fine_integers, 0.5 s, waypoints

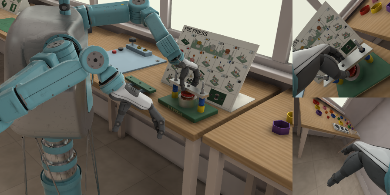R 271 -479 222, 0 0 -100, 96 -29 0, 96, tips 15 -12 123, 21 106 124, 4 106 125. L 552 27 105, 3 1 -100, -87 -48 -4, 42, tips 15 -18 125, 24 -74 126, 7 -75 126. Base. Camera 165 -1267 710, 14 89 -44, 99 -15 1
27053,-47907,22229,-25258,-18661,42,9600,1503,-1201,12308,2121,10563,12425,404,10632,12533,55173,2664,10550,-26802,15809,-326,4158,1472,-1806,12460,2376,-7445,12553,676,-7484,12581,0,0,0

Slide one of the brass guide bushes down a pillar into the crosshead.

27052,-47907,22231,-25258,-18661,42,9600,1500,-1198,12309,2123,10560,12426,403,10630,12534,55160,2665,10939,-26802,15812,-318,4768,1481,-1464,12460,2375,-7720,12553,668,-7846,12577,0,-9,0
